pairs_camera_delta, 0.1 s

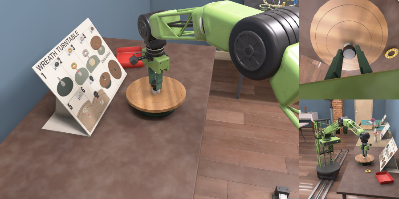R 23 -51 1090, 3 80 60, -54 -49 68, 34. Base. Camera 702, -3 -80 -60

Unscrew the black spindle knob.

position x=+0 y=+0 z=+1 rotation rx=-0.6 ry=-16.2 rz=-12.1 grip=-34 | base forward=+0 left=+0 turn_left=+0.0
